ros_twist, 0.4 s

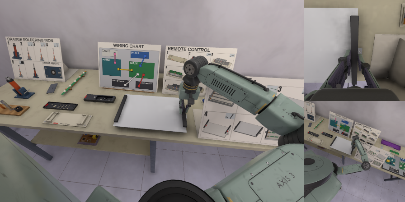R 678 93 60, 0 0 -100, 39 -92 0, 17. Base. Camera 228 39 529, 63 34 -70, 48 -88 0

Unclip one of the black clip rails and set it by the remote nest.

twist: {linear: {x: -0.066, y: 0.117, z: 0.045}, angular: {x: 0.00, y: 0.00, z: 0.00}}
gripper: {position: 0.000}
cmd_vel: {linear: {x: 0.000, y: 0.000}, angular: {z: 0.000}}
